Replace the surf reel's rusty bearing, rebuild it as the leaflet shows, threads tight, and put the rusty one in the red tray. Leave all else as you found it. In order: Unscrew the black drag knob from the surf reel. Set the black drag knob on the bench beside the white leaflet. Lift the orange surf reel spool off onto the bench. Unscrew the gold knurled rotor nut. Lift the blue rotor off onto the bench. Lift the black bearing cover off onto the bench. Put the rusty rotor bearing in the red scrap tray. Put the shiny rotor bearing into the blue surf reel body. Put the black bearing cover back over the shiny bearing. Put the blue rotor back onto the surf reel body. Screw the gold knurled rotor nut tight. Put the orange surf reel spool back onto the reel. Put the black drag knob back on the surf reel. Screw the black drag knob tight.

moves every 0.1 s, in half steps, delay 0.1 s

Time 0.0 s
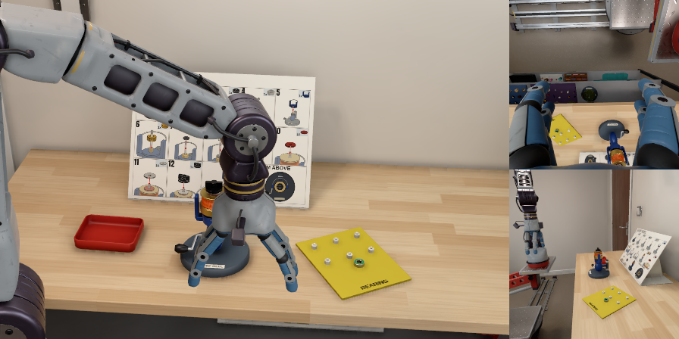C530 R499678484500600499400500506126t518426647i518574647m482574647r482426647e416575464

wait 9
R500500503
R498500515500506500500
R494500535501516501500t500502500i500499500m500499500r500501500
R490500563501532501500t500505500i500495500m500495500r500505500
R485500588500548500500t500508500i500492500m500492500r500508500
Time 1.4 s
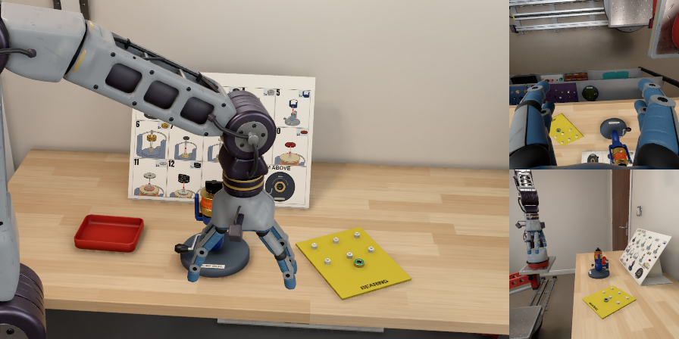C530 R498678490500600500401500515126t518427647i518573647m482573647r482427647e417576465

R482498602500568500500t500510500i500490500m500490500r500510500
R482498605501584501500t500510500i500490500m500490500r500510500
R484500598501592501500t500508500i500490500m500490500r500511500
R485502591501596501500t500506500i500489500m500489500r500511500
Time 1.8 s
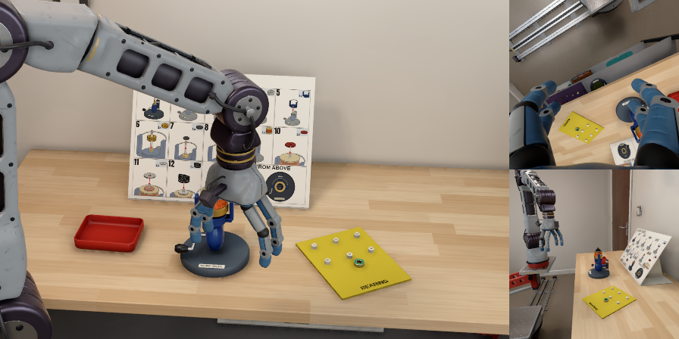C530 R495678511500600499422500563105t518440647i518560647m482560647r482440647e422576469

R486500586501600499500t500505500i500489500m500489500r500511500
R484500581500604500500t500505500i500489500m500489500r500511500
R486500580501604501500t500507500i500489497m500489497r500511496
R487502581501604501500t500508500i500489492m500489492r500511492
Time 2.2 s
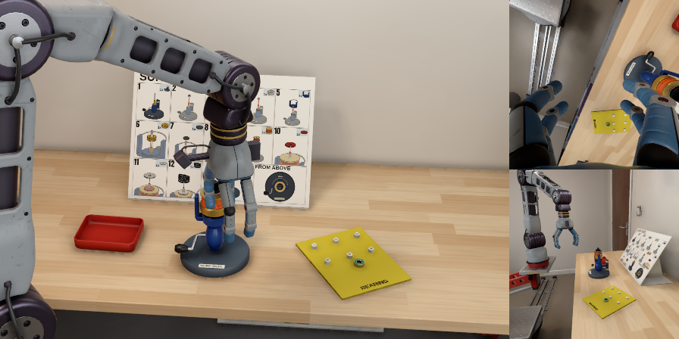C530 R492678529500600499485501599085t518447647i518547647m482547647r482453647e426577476

R486502583501604501500t500508499i500489487m500489487r500511487
R484502590500604500500t500508495i500490486m500490486r500510487
R482502597500602500500t500509492i500491491m500491491r500509491
R483504604501592499500t500509489i500491496m500491496r500509496
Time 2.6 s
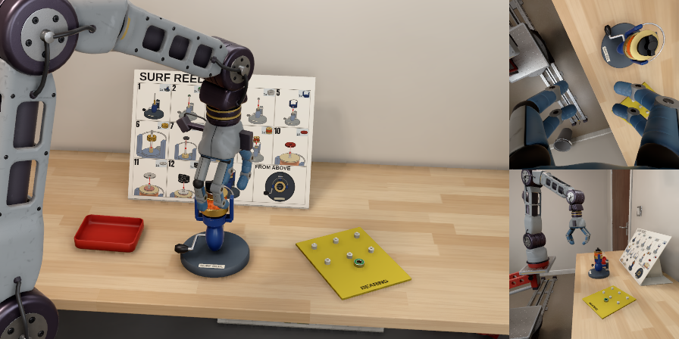C530 R489678548500600499558501582058t518458644i518532633m482532633r482468633e431580486

R483506601503578500500t500509488i500491499m500491499r500509499
R484508593501560501500t500509492i500495500m500495500r500505500
R486508574501542501500t500508496i500496500m500496500r500503500
R492508551501524499500t500507499
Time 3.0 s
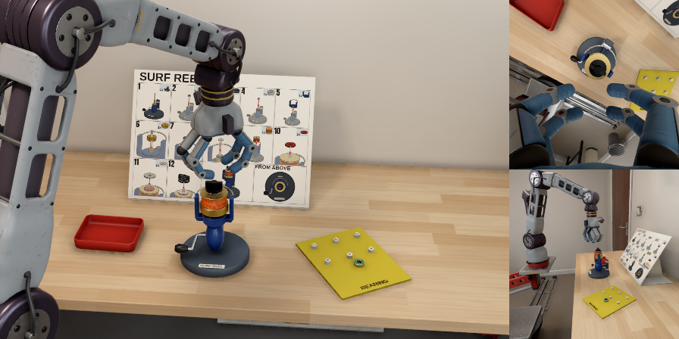C530 R486679566500600499589500545039t518469632i518524631m482524631r482477631e435583495

R496506525501512499500t500506500r500501500
R498504510501506501500t500501500i500501500m500501500
Rt500503500i500499500m500499500
Ri500499500m500499500
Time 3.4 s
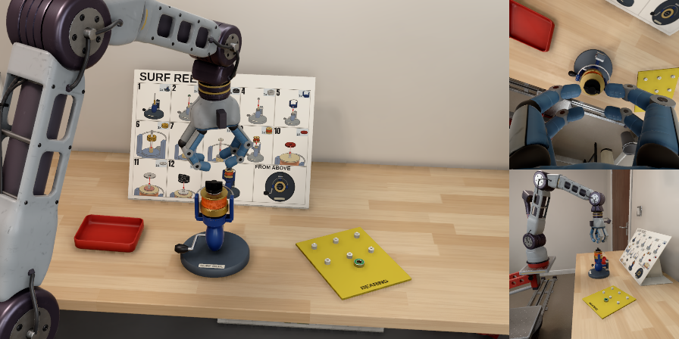C530 R485680574500600500594500533031t518475631i518523631m482522631r482478631e436585500

Ri500499500m500499500
hold
hold
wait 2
R500506500500524500500
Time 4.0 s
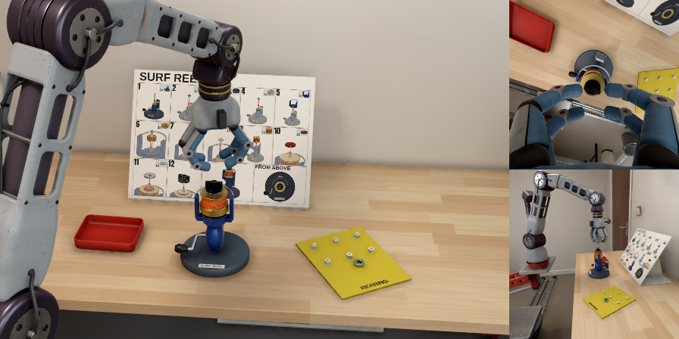C530 R485680574500600500594500533028t518478631i518522631m482522631r482478630e436585500

R499512499500554500500
R497516497499580499500
R496518496497598500500
R496522496499608501500
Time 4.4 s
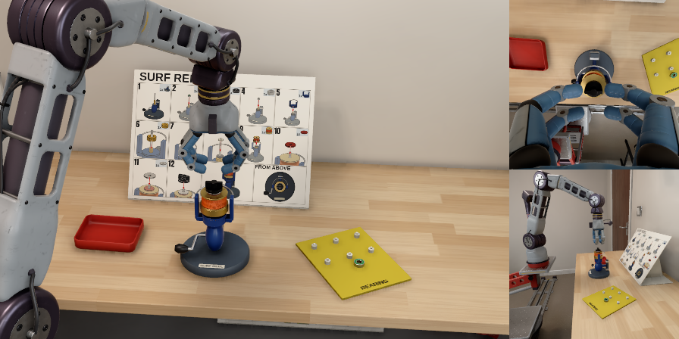C530 R484683573500600500598500480028t518478631i518522631m482522631r482478630e436585501

R496522496500610500500
R496520496500610500500
R499520499500610500500
R501522499500610500500
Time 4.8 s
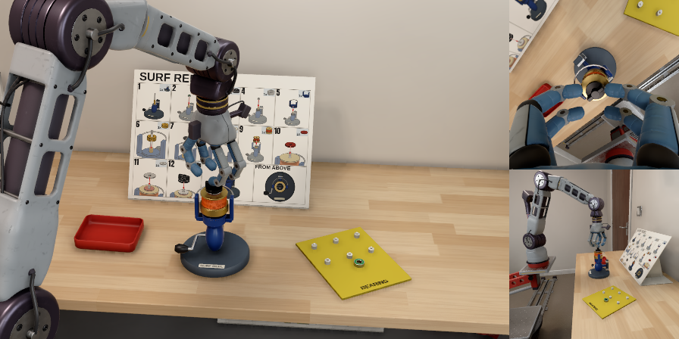C530 R484688572500600500553500415028t518478631i518522631m482522631r482478630e437586501

R499522499499608501500
R500518500499596501500
R500516500499580499500
R500510500499556499500
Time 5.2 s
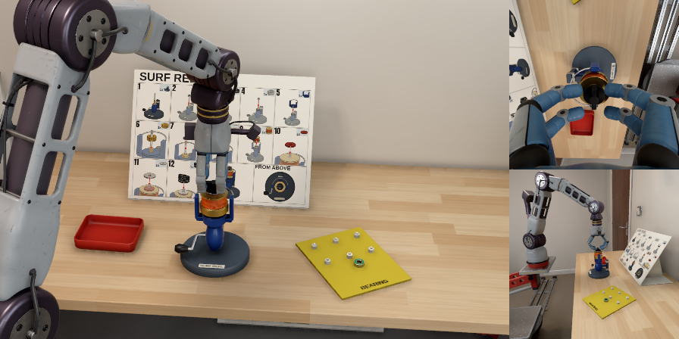C530 R484692572500600500485500401028t518478631i518522631m482522631r482478630e438586503

R500506500500532500500
R500502500500514500500
hold
hold
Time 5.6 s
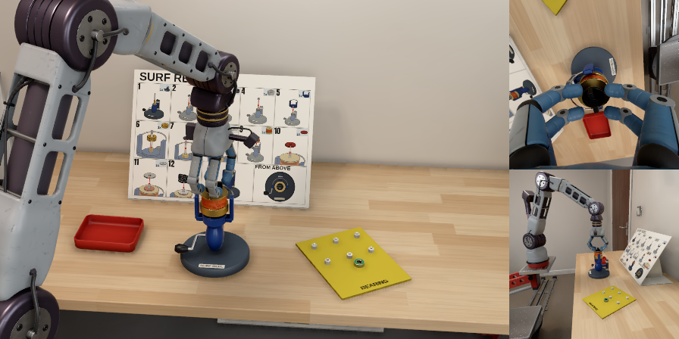C530 R484693572500600500470500405028t518478631i518522631m482522631r482478630e438587503

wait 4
R500504500i500499500m500499500r500501500
R503508500t500503498i500495498m500495498r500505498
R503510500t500500499i500499500m500499500r500501500
R501510499t500501500i500501500m500501500
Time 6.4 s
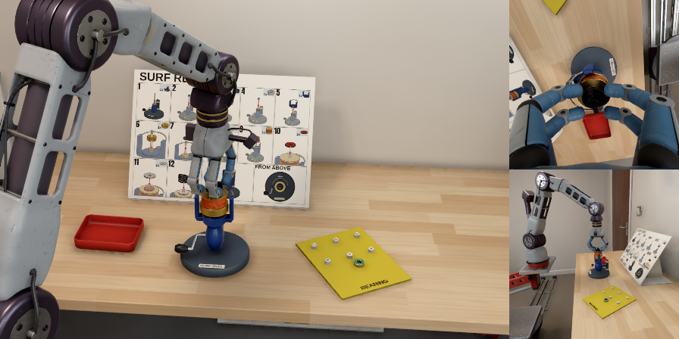C530 R484694572500600500470500405024t518479630i518519630m482519630r482480630e438587504

R500512500t500499501i500502501m500502501
R500512500t500500501
R500510500
R500500500
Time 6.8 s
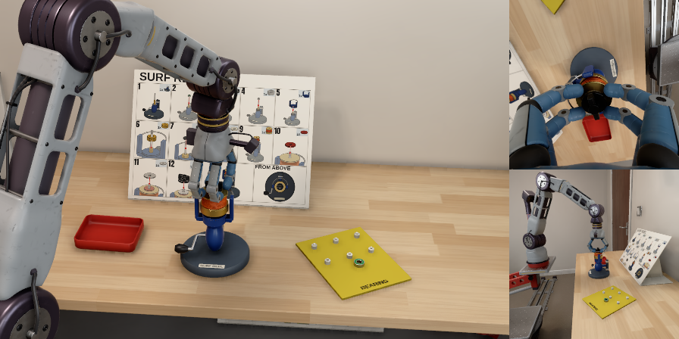C530 R484696572500600500470500405026t518479630i518521630m482521630r482479630e439587504

hold
hold
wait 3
R500496500t500502500i500499500m500499500r500501500
R500490500t500505500i500495500m500495500r500505500
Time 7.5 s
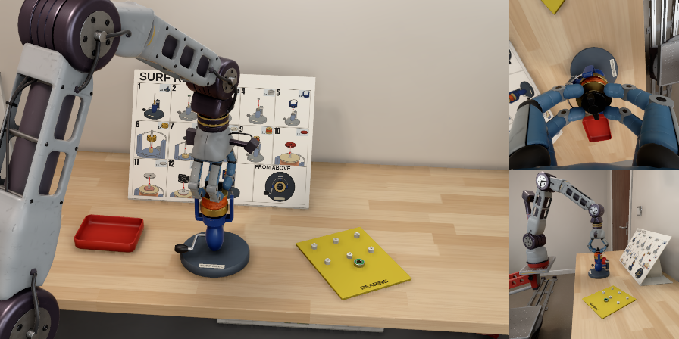C530 R484695572500600500470500405025t518479631i518521630m482521630r482479630e439587504

Rt500505500
Rt500504500i500495500m500495500r500505500
Rt500503500i500495500m500495500r500505500
Rt500498500i500495500m500495500r500505500
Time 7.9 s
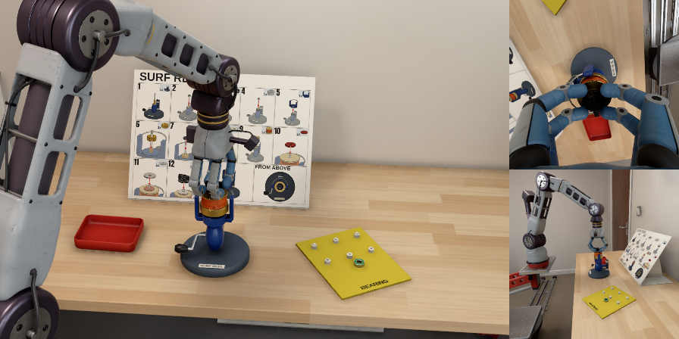C530 R484694572500600500470500405015t518485631i518515631m482515631r482485630e438587504

R500500500500492500500i500499500m500500501r500502500
R500500500500452500500t500502498i500495497m500496497r500504497
R500500500500408500500t500506497i500491495m500491495r500509495
R500500500501384501500t500507496i500490494m500491494r500509494
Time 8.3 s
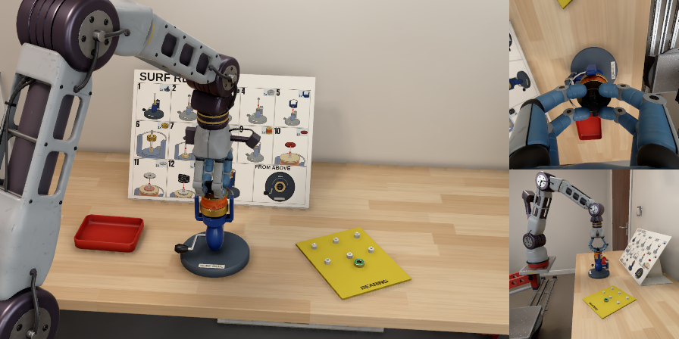C530 R484695572500600500504500400013t518485629i518514630m482512630r482487630e438587504

R501498501501380501500t500504498m500493496r500509495
R501496501501380499500t500504498i500490495m500494496r500509495
R501496501501380499500i500489495m500492495r500511495
R500496500501380499500t500505497i500488494m500490494r500511494
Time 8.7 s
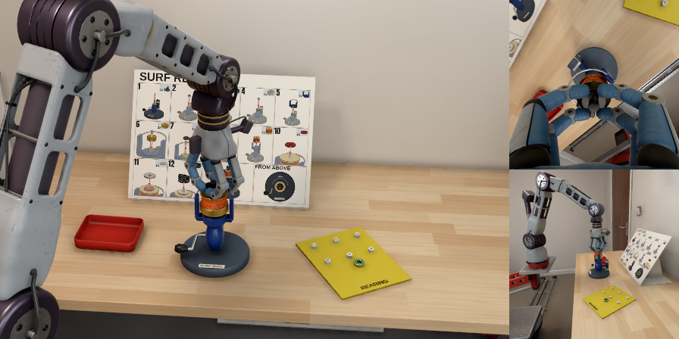C530 R484695572500600500580500440009t519487629i518512629m482510629r482488629e438587504

R500496500501380501500
R500496500501378501500i500489494
R500496500500378500500
R499496501501380499500
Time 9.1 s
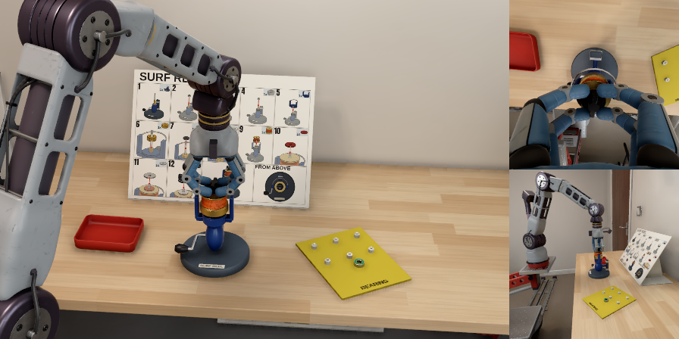C530 R485695572500600500597500524009t519487629i518512629m482510629r482488629e439587504

R499496501501380499500
R500496500500380500500
R499496499500380500500
R499496499500380500500
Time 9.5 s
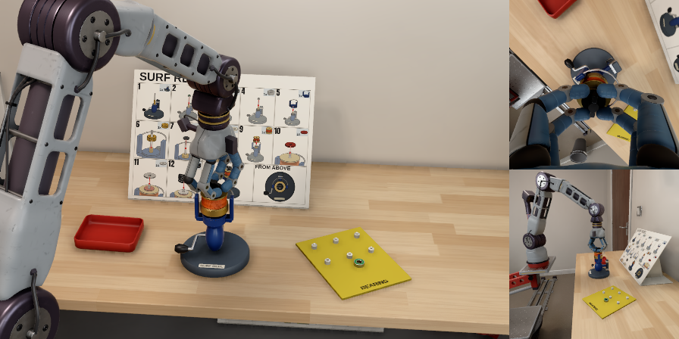C530 R485695572500600500543500590009t519487629i518512629m482510629r482489629e439587504

R499496499500380500500
R499496499500380500500
R499496499503380500500
R499496499503380500500
